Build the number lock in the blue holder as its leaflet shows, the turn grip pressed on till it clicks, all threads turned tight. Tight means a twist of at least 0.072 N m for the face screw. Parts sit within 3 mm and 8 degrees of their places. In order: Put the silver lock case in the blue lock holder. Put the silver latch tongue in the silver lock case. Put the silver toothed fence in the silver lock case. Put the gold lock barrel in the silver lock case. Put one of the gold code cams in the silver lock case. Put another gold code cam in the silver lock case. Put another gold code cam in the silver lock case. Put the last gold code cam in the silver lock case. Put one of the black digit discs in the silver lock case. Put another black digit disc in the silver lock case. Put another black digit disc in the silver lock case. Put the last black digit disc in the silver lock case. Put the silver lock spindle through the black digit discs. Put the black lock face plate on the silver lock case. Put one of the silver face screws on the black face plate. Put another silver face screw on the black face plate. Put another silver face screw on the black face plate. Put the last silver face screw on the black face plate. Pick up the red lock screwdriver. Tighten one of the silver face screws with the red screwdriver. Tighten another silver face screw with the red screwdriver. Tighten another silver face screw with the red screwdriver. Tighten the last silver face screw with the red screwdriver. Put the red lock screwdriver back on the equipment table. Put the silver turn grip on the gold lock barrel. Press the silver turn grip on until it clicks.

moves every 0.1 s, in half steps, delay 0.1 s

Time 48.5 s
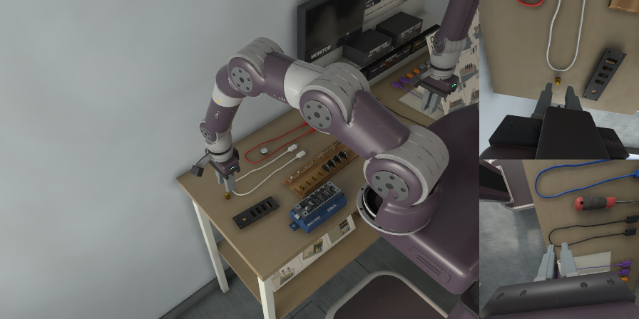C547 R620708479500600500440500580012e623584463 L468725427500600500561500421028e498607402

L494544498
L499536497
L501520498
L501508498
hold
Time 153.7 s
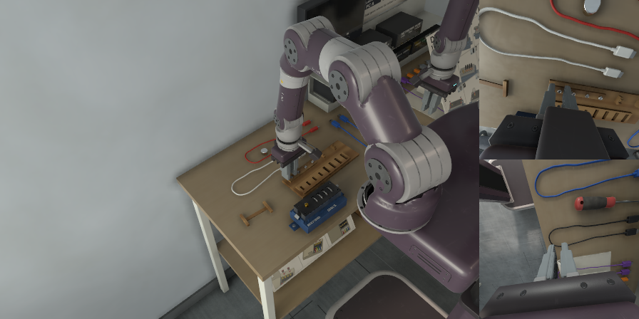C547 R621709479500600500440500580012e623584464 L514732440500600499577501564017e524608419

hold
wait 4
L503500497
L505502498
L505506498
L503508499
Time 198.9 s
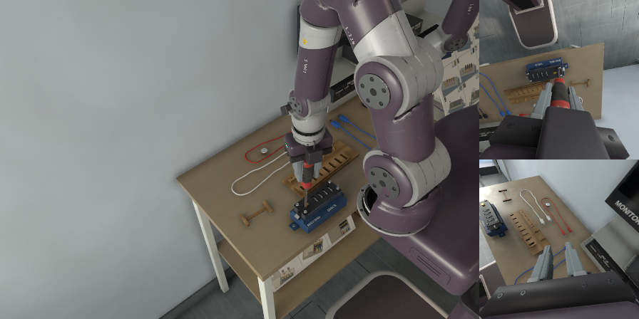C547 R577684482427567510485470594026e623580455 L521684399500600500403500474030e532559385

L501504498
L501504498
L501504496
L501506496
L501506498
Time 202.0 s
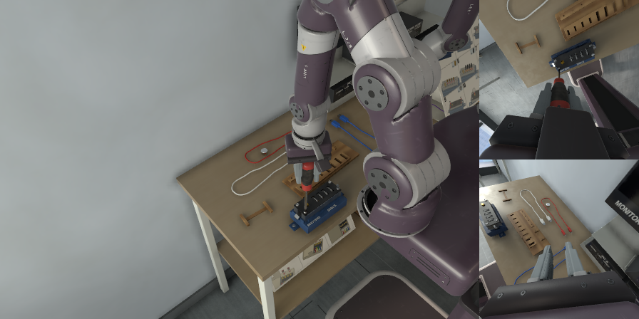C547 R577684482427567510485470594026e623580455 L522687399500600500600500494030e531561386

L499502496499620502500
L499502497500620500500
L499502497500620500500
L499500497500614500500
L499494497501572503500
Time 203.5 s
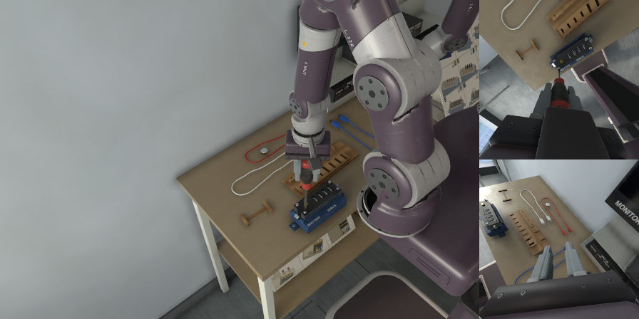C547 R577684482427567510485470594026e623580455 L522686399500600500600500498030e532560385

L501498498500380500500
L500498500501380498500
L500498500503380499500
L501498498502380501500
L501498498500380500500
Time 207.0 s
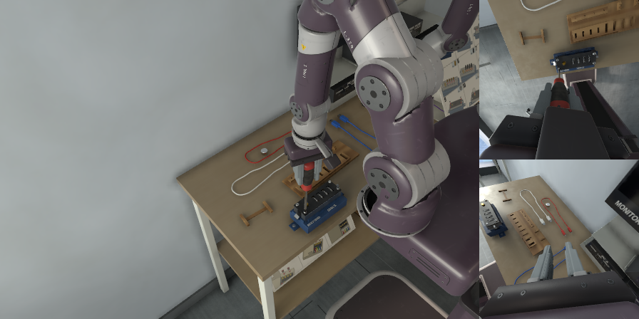C547 R577684482427567510485470594026e623580455 L522687399500600500599500517030e531562386

L499502497500620500500
L499502497499620502500
L499502497499620502500
L499502497499620502500
L499500497499612502500
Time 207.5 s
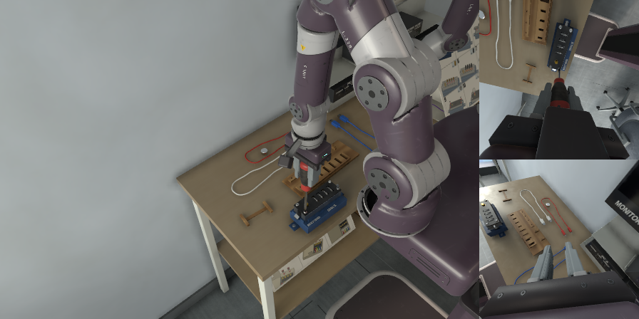C547 R577684482427567510485470594026e623580455 L521687399500600500559500419030e531562386

L499494497500572500500
L499486496500518500500
L501486496500456500500
L503494499500406500500
L503498499500384500500
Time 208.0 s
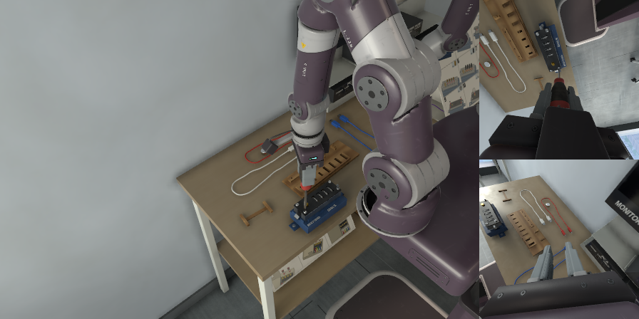C547 R576684482427567510485470594026e623580455 L521686398500600500523500403030e532560385

L501498498500382500500
L501498498502380501500
L501500498503380499500
L503498499501380498500
L503498499501380498500
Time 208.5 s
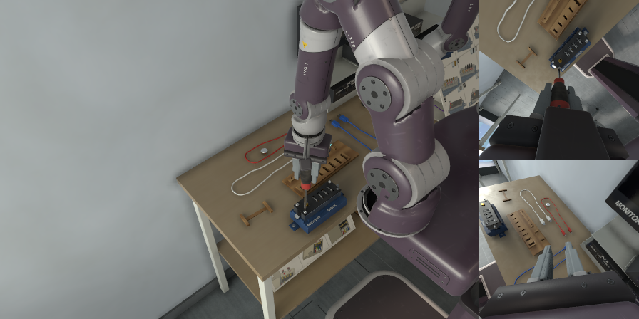C547 R577684482427567510485470594026e623580455 L521686398500600500597500476030e532560384

L500498500500380500500
L500498500500380500500
L501498498502380501500
L501500498502382501500
L501498498503380499500
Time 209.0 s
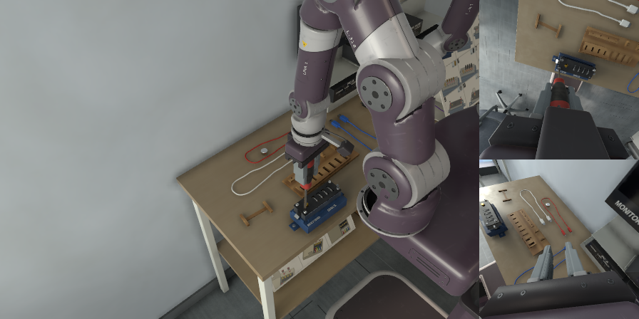C547 R577684482427567510485470594026e623580455 L521686399500600500564501577030e533560384

L501498498503380499500
L501498498501380498500
L501498498500382500500
L501498498500382500500
L501498498502380501500
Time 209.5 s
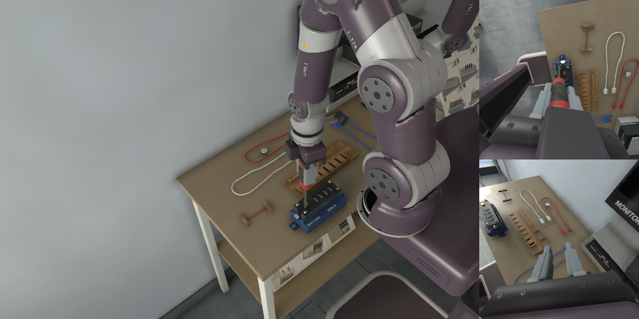C547 R577684482427567510485470594026e623580455 L521686399500600500460500592030e533561384

L499498497502380501500
L499498497502380501500
L501500498501380498500
L501504498501388498500
L501508498500430500500
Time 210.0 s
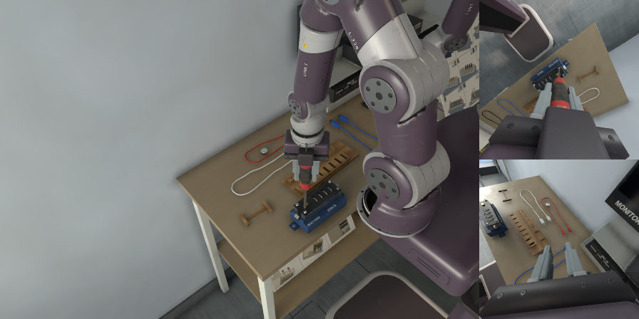C547 R577684482427567510485470594026e623580455 L521686399500600500400500505030e533561384

L501508498501474503500
L501506498
hold
hold
hold
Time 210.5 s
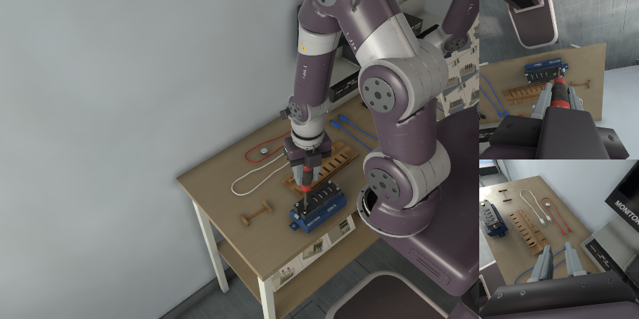C547 R577684482427567510485470594026e623580455 L521687399500600500404500473030e532562385

L499500497500550500500
L501500498500600500500
L501500498499620502500
L501500498499620502500
L501500498500620500500
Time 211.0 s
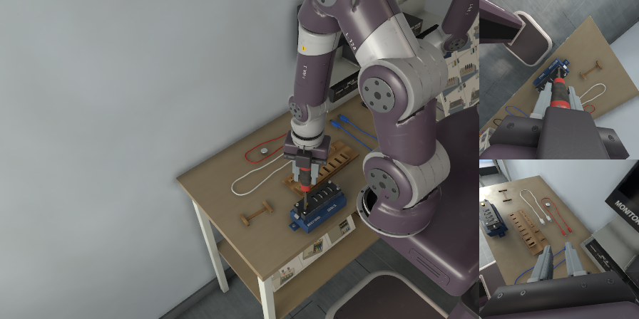C547 R577684482427567510485470594026e623580455 L521687399500600500409500541030e532562385

L501500498500620500500
L501500498499620502500
L501500498497620501500
L501500498497620501500
L501500498498620499500
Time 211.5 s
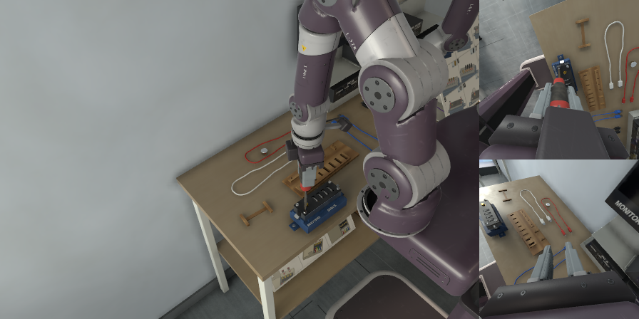C547 R577684482427567510485470594026e623580455 L521687399500600500496500600030e532562385

L501500496500620500500
L501502496500620500500
L501500496499620502500
L501500498497620501500
L501500498497620501500
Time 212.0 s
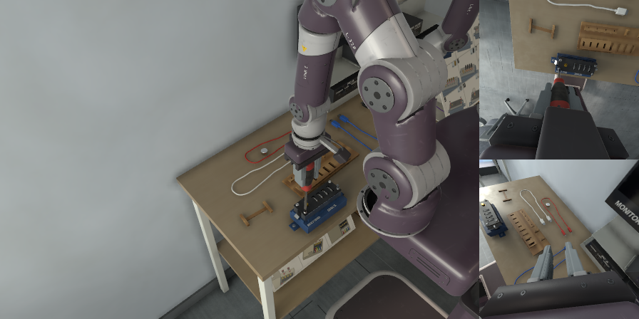C547 R577684482427567510485470594026e623580455 L521687399500600500588500548030e532562385

L501502498500620500500
L499502496500620500500
L499502496499620502500
L499502496499620502500
L499502497497620501500
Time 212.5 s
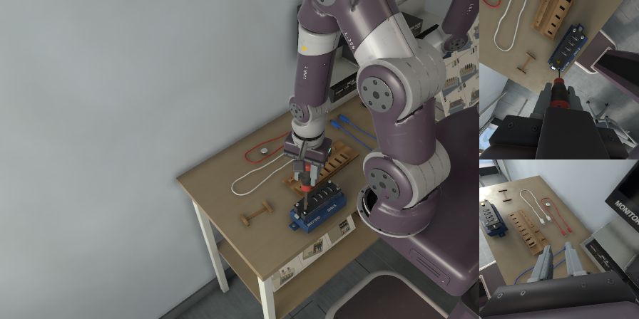C547 R577684482427567510485470594026e623580455 L522687398500600500582501443030e531562386

L499502497497620501500
L499500497500612500500
L499494496500570500500
L499486497500518500500
L501488498500456500500
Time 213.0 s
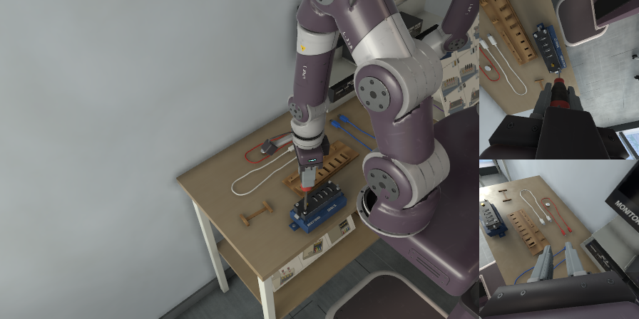C547 R576684482427567510485470594026e623580455 L521687398500600500510500401030e531562386

L503494499500406500500
L503498499500384500500
L501498498500380500500
L501498498500380500500
L501498498502380501500
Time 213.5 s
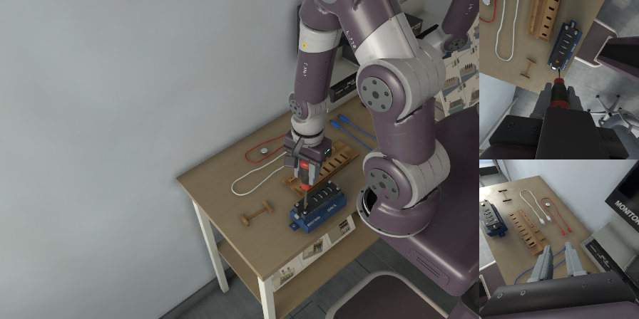C547 R577684482427567510485470594026e623580455 L521686398500600500584500445030e532561385

L501498498503380499500
L503498499501380498500
L503498499501380498500
L500498500502382501500
L500498500502380501500
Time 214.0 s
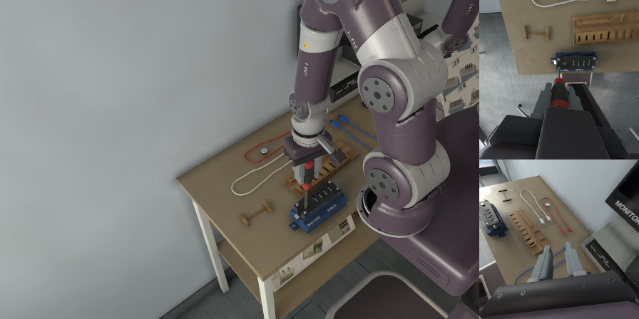C547 R577684482427567510485470594026e623580455 L521686399500600500586500551030e533561384

L501498498501380498500
L501500498501380498500
L501500498500380500500
L501498498502380501500
L501498498502380501500
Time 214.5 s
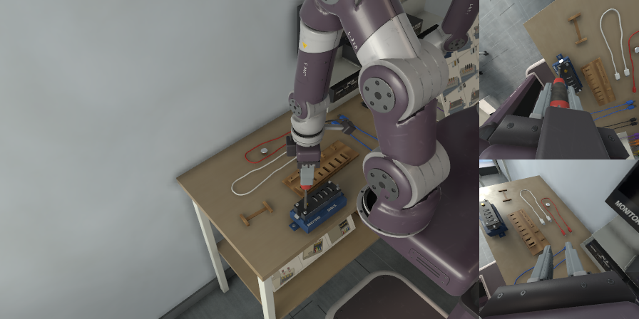C547 R577684482427567510485470594026e623580455 L521686399500600499493501600030e533561384

L501498498503380499500
L501498498503380499500
L499498497500380500500
L499498496500382500500
L501500498500380500500
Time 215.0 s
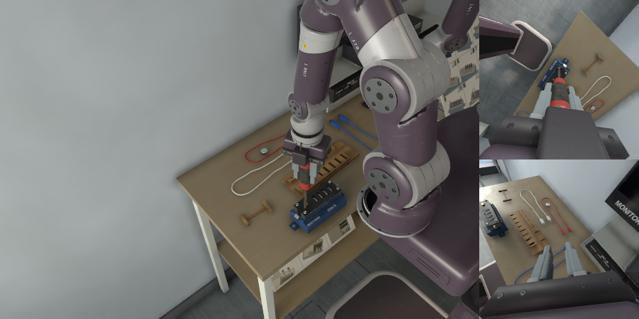C547 R577684482427567510485470594026e623580455 L521686399500600500407500537030e533561384

L501502498500388500500
L501508498500430500500
L501510496502474501500
hold
hold
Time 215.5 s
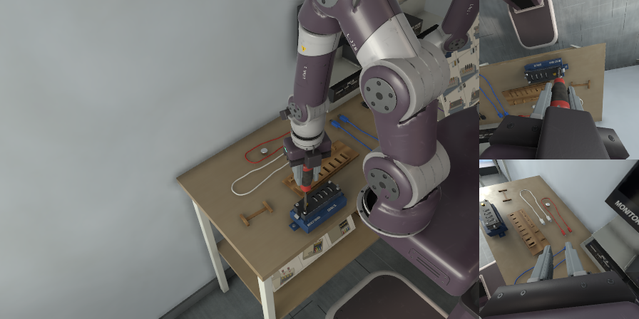C547 R577684482427567510485470594026e623580455 L521687398500600500404500474030e532562385

hold
L500502500500550500500
L500502500500598500500
L501502498499618502500
L501502498499622502500
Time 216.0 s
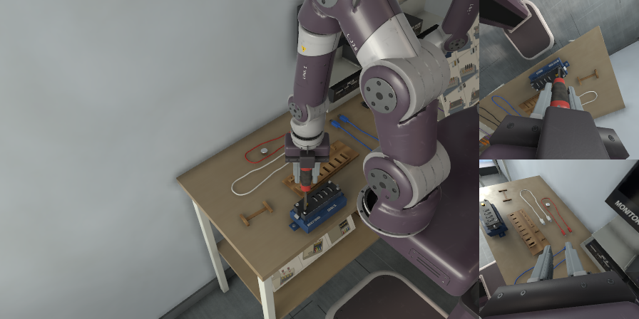C547 R577684482427567510485470594026e623580455 L521688399500600500402500519030e532562385

L501502498500622500500
L501502498500622500500
L501502498500622500500
L500502500497622501500
L500502500497622501500
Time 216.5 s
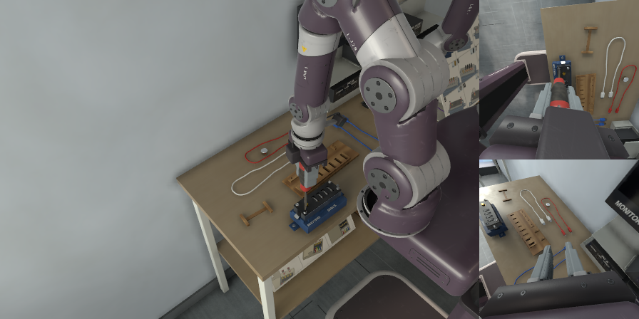C547 R577684482427567510485470594026e623580455 L521688399500600500474500596030e532562385

L501504498500622500500
L501504496500620500500
L501504496500620500500
L501504498497622501500
L501504498497622501500
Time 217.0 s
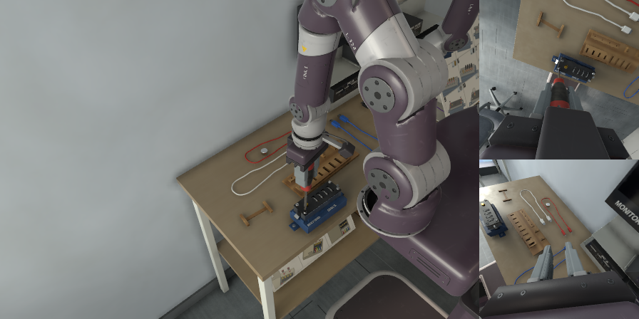C547 R577684482427567510485470594026e623580455 L521688399500600500574500567030e532562385

L501504498498622499500
L499504496500622500500
L499504496500622500500
L499504496499622502500
L499504497499622502500
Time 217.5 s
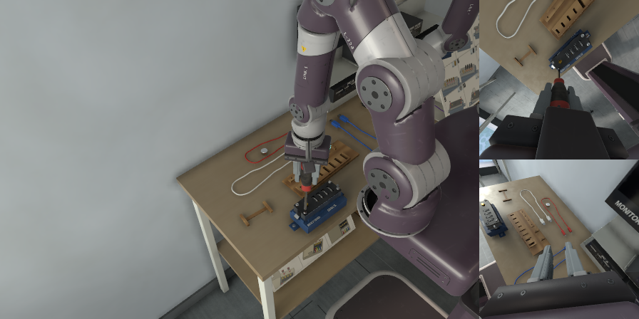C547 R577684482427567510485470594026e623580455 L522688399500600500593500462030e531562386

L499504497499620502500
L499504497499622502500
L499502497499614502500
L499496497500572500500
L499488497500520500500
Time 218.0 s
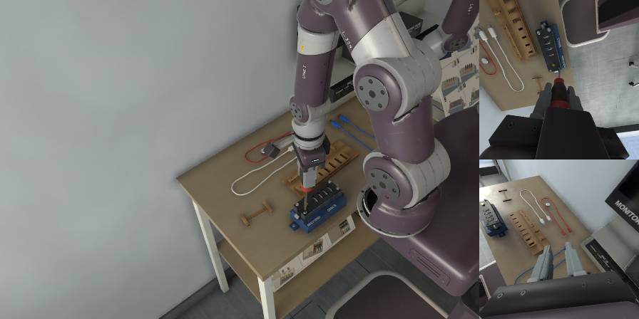C547 R577684482427567510485470594026e623580455 L521688398500600500514500401030e531562386

L501488498500456500500
L503494499500408500500
L503498499500386500500
L501498498501380498500
L501498498503380499500
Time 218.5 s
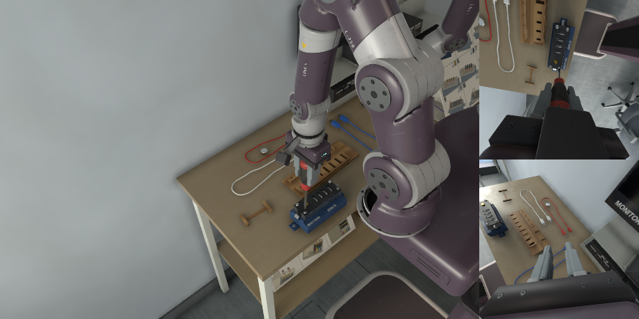C547 R577684482427567510485470594026e623580455 L521686398500600500570500428030e532561385

L501498498500380500500
L503498499500380500500
L503500499501380498500
L501500498503380499500
L501498498502380501500
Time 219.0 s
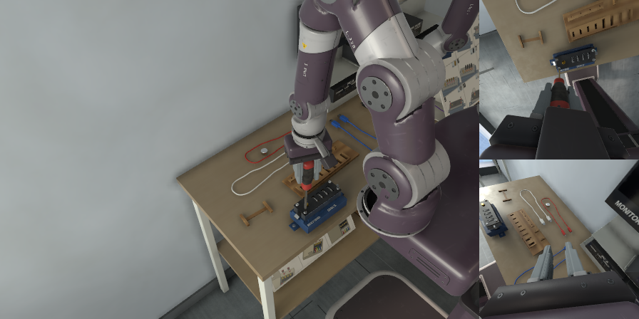C547 R577684482427567510485470594026e623580455 L521686399500600500595500531030e532561385

L501498498500380500500
L501498498501380498500
L501498498503380499500
L500498500502380501500
L500498500500380500500
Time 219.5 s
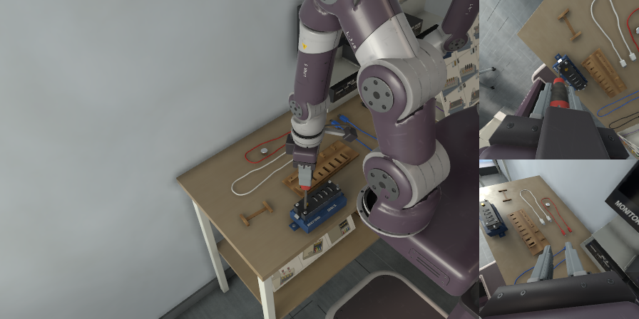C547 R577684482427567510485470594026e623580455 L521686399500600500515500599030e532561385

L501498498501380498500
L501498498502380501500
L501498498502380501500
L501498498502382501500
L499500496500380500500
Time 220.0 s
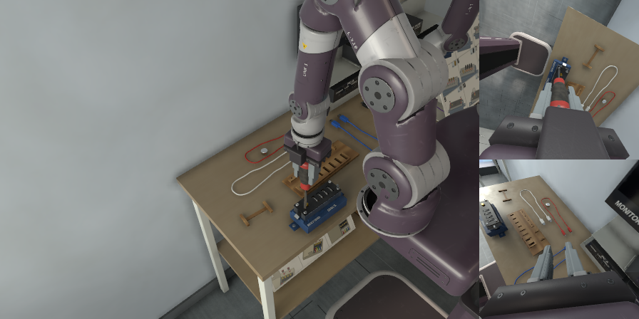C547 R577684482427567510485470594026e623580455 L521686399500600500418500557030e533561384

L499500497501380498500
L501502498502388501500
L501506498502430501500
L501510498500474500500
L501506498
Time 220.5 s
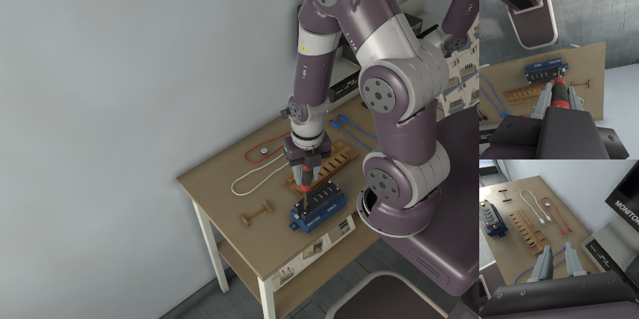C547 R577684482427567510485470594026e623580455 L521687399500600500403500474030e532562385

hold
hold
L501502498500550500500
L501502498500600500500
L501502498500620500500
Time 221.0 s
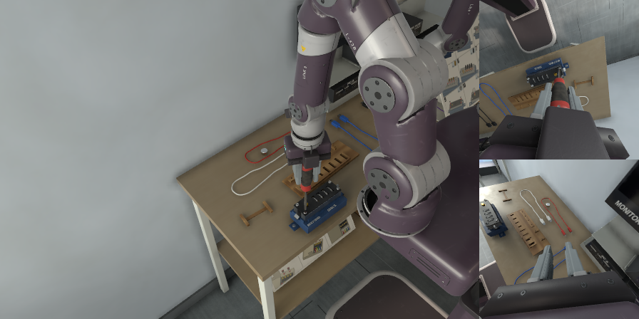C547 R577684482427567510485470594026e623580455 L521688399500600500400500497030e532562385

L501502498499622502500
L501504498499622502500
L501504498500622500500
L501504498500622500500
L501504498500622500500
